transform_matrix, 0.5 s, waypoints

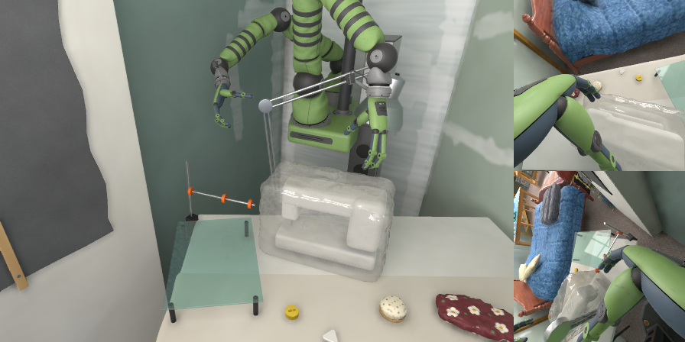R 258 452 417, -93 25 -26, 36 64 -68, 118, tips 15 -28 141, 23 110 144, 6 110 144. L -226 588 413, 36 -17 -92, 65 -66 38, 118, tips 15 27 141, 23 -110 144, 6 -110 144. Camera -396 1509 806, 42 -78 -47, -88 -48 0
right matrix: 0.003 0.359 -0.933 0.258 0.724 0.643 0.250 0.452 0.690 -0.676 -0.258 0.417; gripper: 0.118; thumb: 0.015 -0.028 0.141; index: 0.023 0.110 0.144; middle: 0.006 0.110 0.144
left matrix: 0.667 0.651 0.361 -0.226 0.734 -0.659 -0.166 0.588 0.130 0.376 -0.917 0.413; gripper: 0.118; thumb: 0.015 0.027 0.141; index: 0.023 -0.110 0.144; middle: 0.006 -0.110 0.144

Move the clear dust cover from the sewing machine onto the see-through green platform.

right matrix: -0.047 0.205 -0.978 0.158 0.783 0.616 0.092 0.541 0.621 -0.761 -0.189 0.319
left matrix: 0.164 0.910 0.382 -0.314 0.961 -0.235 0.147 0.548 0.224 0.343 -0.912 0.324
